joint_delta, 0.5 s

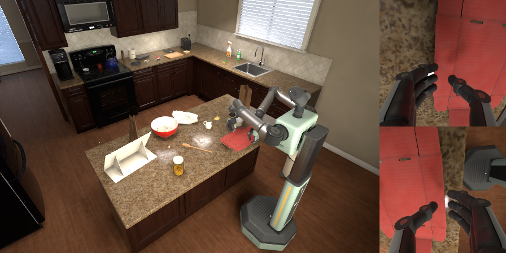R joints 102 10 -113 121 -68 -6 18, 388 -18 972, 11 0 -99, -99 -1 -11, 19, tips 0 -19 145, 23 18 146, 0 18 147, -23 17 146. L joints 94 -8 -119 44 -75 28 144, 621 4 971, -10 0 -100, -100 -1 10, 19, tips 0 19 145, 23 -18 147, 0 -18 146, -23 -17 147. Torso joints 821. Base. Camera -490 1450 2303, 63 -51 -59, -63 -78 0

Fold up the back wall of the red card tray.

R457469473460517463494501t500499500i500500500m500500499r500500500 L448399341332563641484501t500500500i500500500m500500500r500500500
